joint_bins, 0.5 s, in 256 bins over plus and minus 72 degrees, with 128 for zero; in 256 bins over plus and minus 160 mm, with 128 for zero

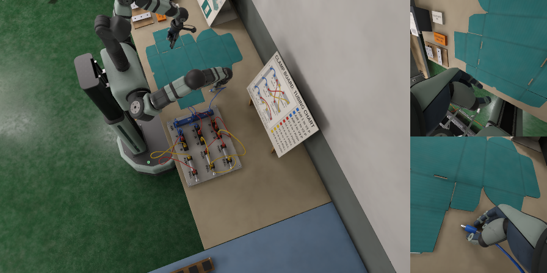R joints 121 5 20 88 3 -41 -46, 470 -91 818, -48 -24 -85, 42 79 -45, 11, tips 13 22 105, 14 55 105, 5 36 62, -8 34 56. L joints 164 -2 7 121 0 -69 78, 316 150 990, -54 -52 -66, 0 -79 62, 13, tips 13 -22 104, 13 -58 106, 5 -37 62, -9 -34 56. Torso joints 658. Base. Camera 186 -910 2408, 8 33 -94, 94 -34 -4

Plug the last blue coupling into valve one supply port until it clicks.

128 132 128 130 124 131 124 14 128 133 128 129 123 128 128 128 128 128 128 128 128 128 128 128 128 128 128 42 128 128 128 128 128 128 128 128 128 128 128 128 128 128 128 128
